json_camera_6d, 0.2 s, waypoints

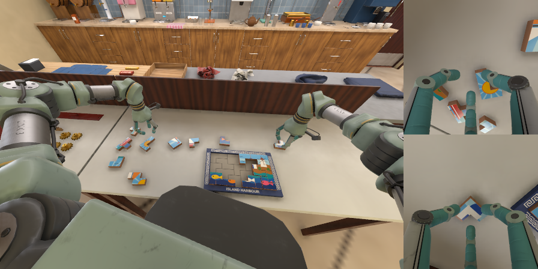R 426 37 692, 0 66 75, -100 5 -5, 42, tips 0 -29 146, 25 15 147, -25 14 146. L -290 -26 734, 1 67 74, 94 24 -23, 43, tips 0 29 147, 26 -15 147, -25 -14 146. Base. Head 19 48. Camera 588, 0 -66 -75
{"right": {"position": [0.426, 0.037, 0.692], "rotation": [0.072, 0.745, -0.663, -0.997, 0.055, -0.047], "gripper": 0.042, "thumb": [0.000, -0.029, 0.146], "index": [0.025, 0.015, 0.147], "middle": [-0.025, 0.014, 0.146]}, "left": {"position": [-0.290, -0.026, 0.734], "rotation": [0.335, -0.704, 0.627, 0.942, 0.242, -0.233], "gripper": 0.043, "thumb": [0.000, 0.029, 0.147], "index": [0.026, -0.015, 0.147], "middle": [-0.025, -0.014, 0.146]}, "base": [0.000, 0.000, 0.000], "head": [0.328, 0.839]}

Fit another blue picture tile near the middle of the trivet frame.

{"right": {"position": [0.426, 0.037, 0.693], "rotation": [0.082, 0.746, -0.661, -0.997, 0.060, -0.057], "gripper": 0.042, "thumb": [0.000, -0.029, 0.146], "index": [0.025, 0.015, 0.147], "middle": [-0.024, 0.014, 0.146]}, "left": {"position": [-0.384, -0.049, 0.769], "rotation": [0.511, -0.642, 0.571, 0.860, 0.382, -0.340], "gripper": 0.043, "thumb": [0.000, 0.029, 0.147], "index": [0.026, -0.014, 0.147], "middle": [-0.025, -0.014, 0.146]}, "base": [0.001, 0.000, -0.001], "head": [0.327, 0.839]}
